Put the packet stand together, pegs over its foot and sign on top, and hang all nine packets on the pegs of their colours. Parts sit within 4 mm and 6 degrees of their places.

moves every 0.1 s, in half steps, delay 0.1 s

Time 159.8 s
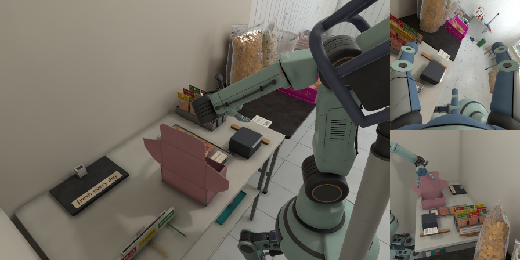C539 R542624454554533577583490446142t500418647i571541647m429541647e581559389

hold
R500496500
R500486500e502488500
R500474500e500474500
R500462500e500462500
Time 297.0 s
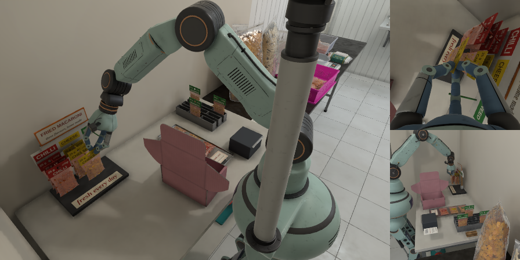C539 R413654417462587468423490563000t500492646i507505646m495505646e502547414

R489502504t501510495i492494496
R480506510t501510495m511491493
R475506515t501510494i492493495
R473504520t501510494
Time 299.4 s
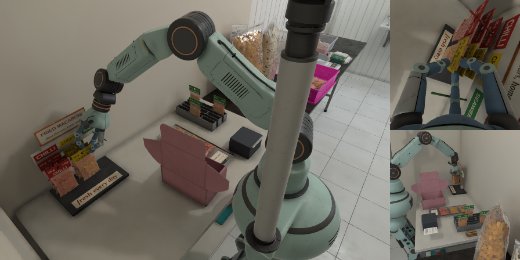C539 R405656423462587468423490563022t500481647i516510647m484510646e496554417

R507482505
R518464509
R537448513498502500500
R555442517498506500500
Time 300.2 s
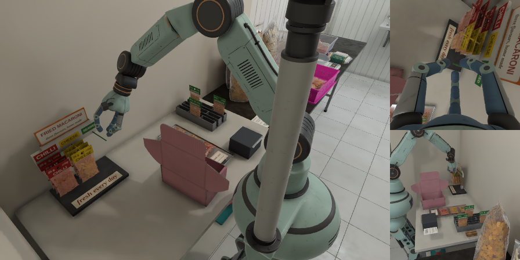C539 R424643432457586473434490574022t500481647i516510647m483510646e512540416

R585504558498530502500
R584508561498530500500
R582512563498530500500
R585514564498530500500
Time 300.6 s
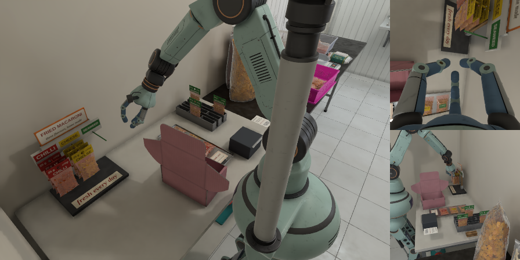C539 R443644446450585483453490588023t500481647i516510647m483510646e525532418

R582514563498530500500
R583514565498530500500
R581516567500528500500
R581516565500528500500
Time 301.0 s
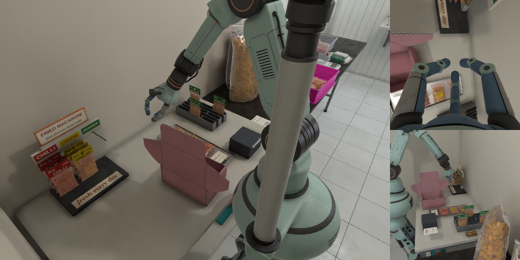C539 R461647460446584493474491596023t500481647i516510647m483510646e533530420

R580516563498528500500
R581516565498528500500
R581516565500528500500
R581516565500528500500
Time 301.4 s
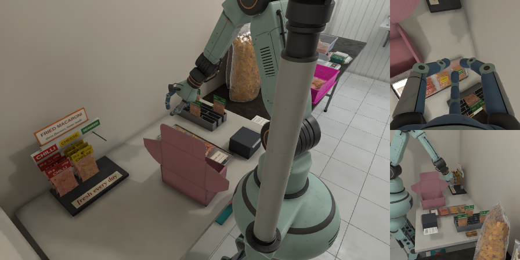C539 R479650475445583504495492600023t500481647i516510647m483510646e539529425

R583518565498526502500
R583518565498526502500
R581514565498526500500
R578514564500526500500
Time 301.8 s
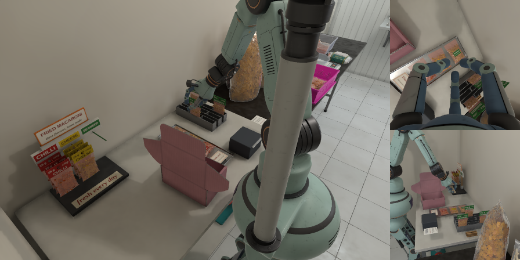C539 R497654489445582514515494599023t500481647i516510647m483510646e545531431

R581514565500528500500
R583514565498528500500
R583514565498526500500
R580514563500524500500
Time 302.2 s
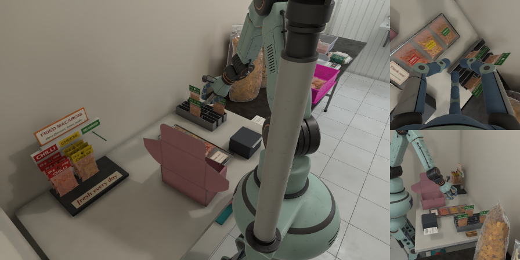C539 R515657504448582523535495594023t500481647i516510647m483510646e552534438

R581514565500526500500
R581514565500526502500
R578514564500526502500
R576512560498524500500
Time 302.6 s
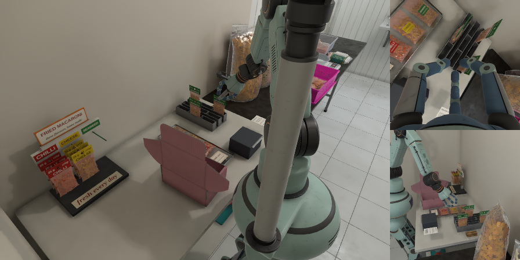C539 R533660518452582533552496585023t500481647i516510647m483510646e559538446

R558510545498518500500
R541508532500514500500
R522504516
hold
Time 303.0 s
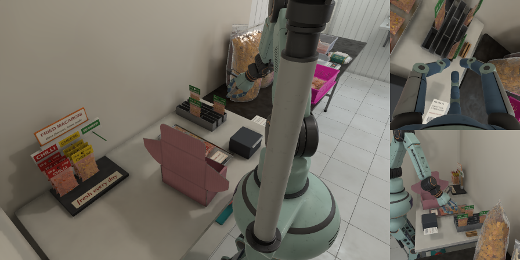C539 R545662528456582537562498578023t500481647i516510647m483510646e565542451

R500500500500502500500
hold
hold
R486514513
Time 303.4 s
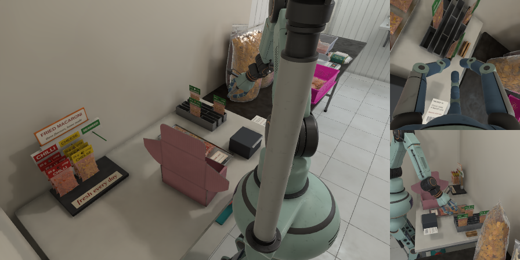C539 R546662528456582538563498578023t500481647i516510647m483510646e565542451

R474530524502500498500
R469542529
R469548529
R478544521
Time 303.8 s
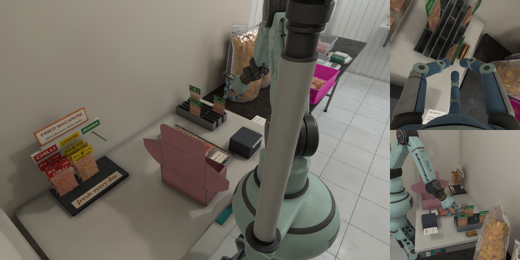C539 R540669533457582538563497578023t500481647i516510647m483510646e563547456

R488536513
R495520505
hold
hold
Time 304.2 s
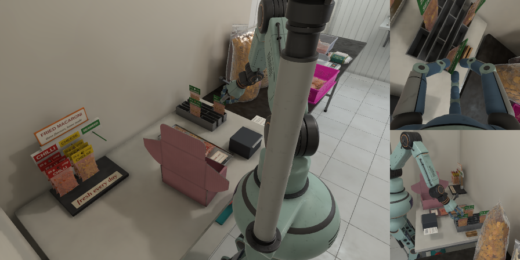C539 R538676535457582538563497578023t500481647i516510647m483510646e561553461

Rt500506500i495497500m504498500
hold
Rt500506500i495497500m504497500
Rt500506500i495497500m504497500
Rt500506500i495497500m504497500
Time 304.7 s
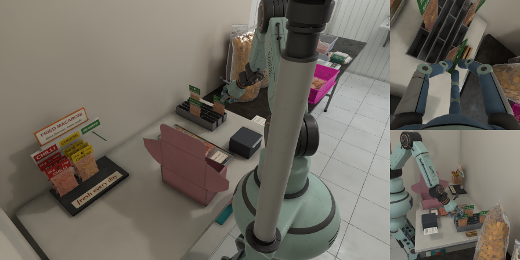C539 R538676535457582538563497578013t500486647i512507647m487508647e561553461

Rt500506500i495497500m504498500
Rt500501499i494496499m505498500
Rt500503499i497497498m503498499
Rt500507496i493495495m506496496
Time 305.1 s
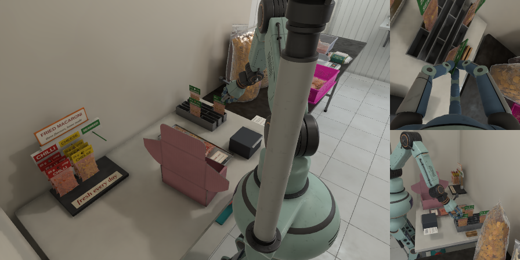C539 R538675535457582538563497578005t500491648i508506648m490506647e561553461

Rt500511495i491493493m508494494
R500496500t500511494i490493493m508494494
R500476500i491493494
R500450500t500509495i492492494m507494495
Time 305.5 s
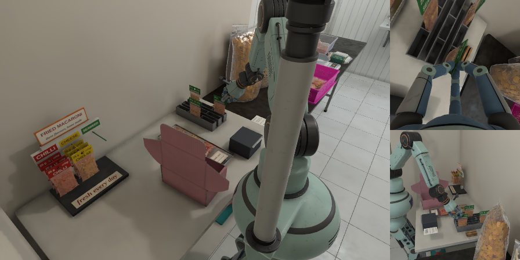C539 R538675535457582538563497578001t500492647i506505646m493505646e561553461

R500424498m507493495
R500406498
R500394500
R500394498
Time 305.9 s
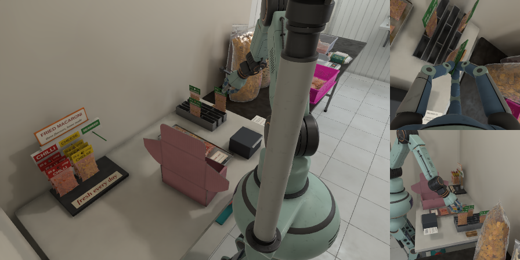C539 R538660535457582539563496577000t500492647i506505646m493505645e561544453

R492394491500496500500
R482406483500492500500
R457442460502484500500i493491494m506493495
R434480438504474501500
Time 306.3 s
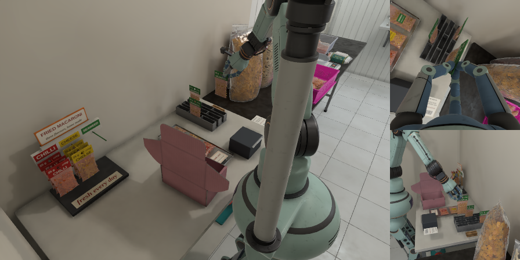C539 R536637533456582538561496579000t500492647i506505646m493505645e560534440

R422500426504468501500i491493494m508495495
R421506424502466502500
R422508426502464502500
R424506428504466501500
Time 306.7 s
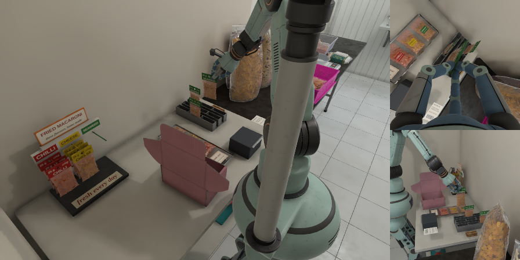C539 R522635520450581531545494589000t500491647i506504646m493505645e556530432

R424508426504466501500
R423508424502464502500
R423510424502464502500
R424512426504464501500
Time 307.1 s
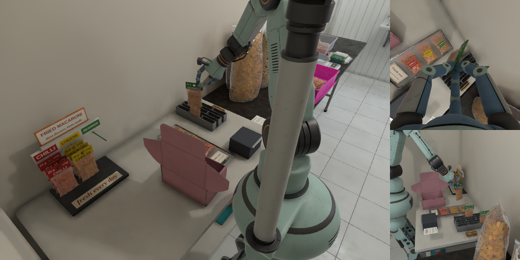C539 R503637501442580518518491598000t500491647i506505646m493505645e552528428

R424510428504466501500
R426510425502466502500
R426512425502466502500
R426512427504466501500
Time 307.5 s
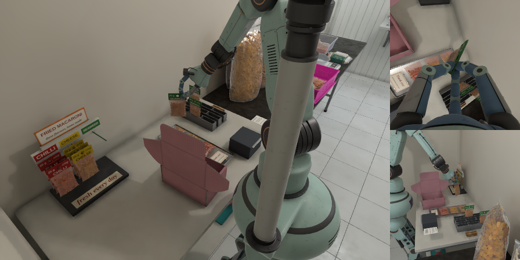C539 R486639484439579504491488599000t500491647i506505646m493505645e546528425

R424512426504466501500
R424514426502468502500
R422516426502468502500
R422516430504468501500
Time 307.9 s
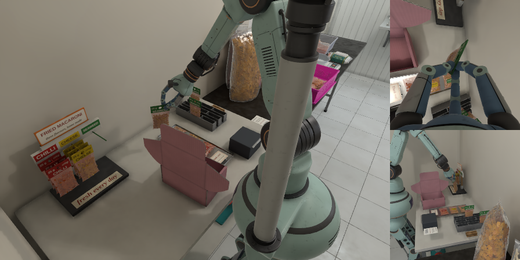C539 R471642469439579493469485594000t500491647i506505646m493505645e539529423

R421516430504468501500
R419518431502468502500
R419520435502470502500
R415522436502470502500
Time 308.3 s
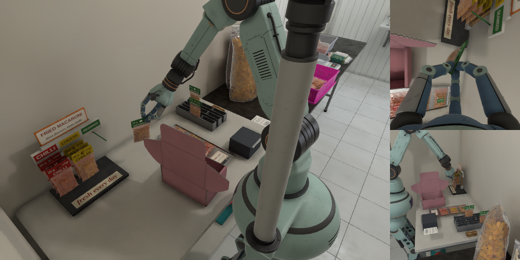C539 R451646451443579479445482582000t500491647i506505646m493505645e529532423

R416522439504472501500
R419524445504474501500
R434520458502478502500
R454514473500484502500
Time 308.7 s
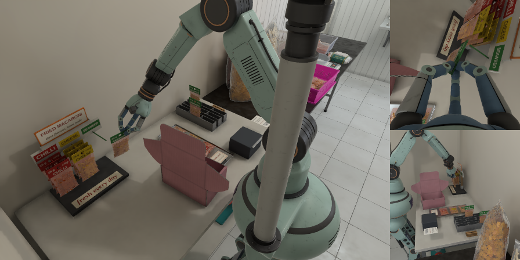C539 R435651439448580471430480569000t500491647i506505646m493505645e516539422

R477506486
R493502495500498500500
hold
hold
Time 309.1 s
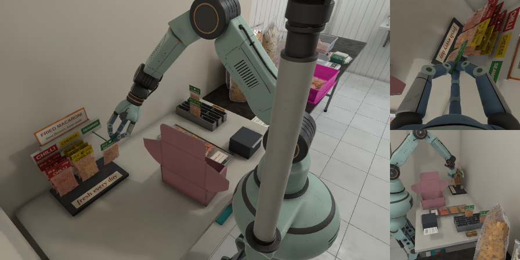C539 R426653433451580466424479561000t500491647i506505646m493505645e511543422

R489500506499498504500
R478502511497496507500
R473504518
R470502522
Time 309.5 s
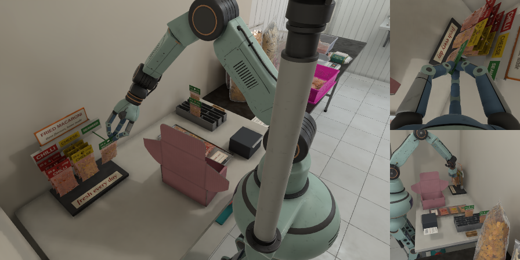C539 R424654435449579465423478560000t500491647i506505646m493505645e510545424

R467502527
R463502530
R469506527
R475508519
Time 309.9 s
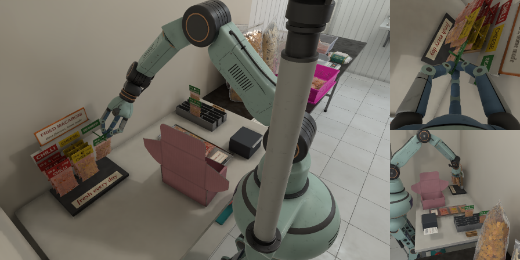C539 R418654440449578464423478560000t500491647i506505646m493505645e506550427

R486504511
hold
hold
hold
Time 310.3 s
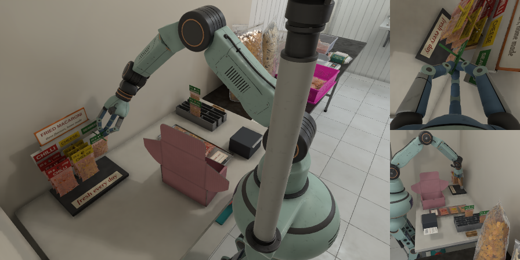C539 R413655443449578464423478560000t500491647i506505646m493505645e503553429

Rt500505498i495496497m504497498
Rt500500501i499500500m501500500
Rt500498500i502501500m498501500
Rt500496500i504502500m496502500
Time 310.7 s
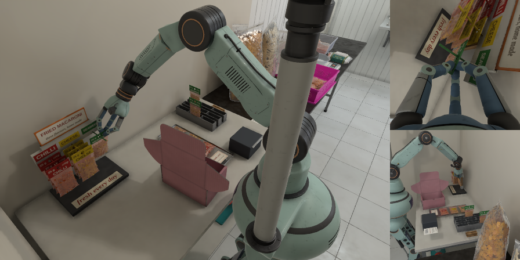C539 R413655443449578464423478560002t500491647i506505646m493505646e504553428

Rt500491499i509504500m492504500
Rt500490499i511505500m493503501
Rt500494499i507503500
Rm497501501
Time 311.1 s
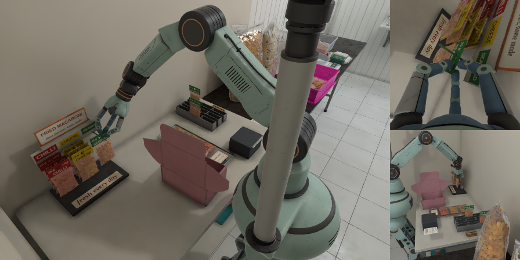C539 R413655443449578464423478560017t500483647i513509646m487509646e504553428

Rt500501500
hold
R505490503
R512472508
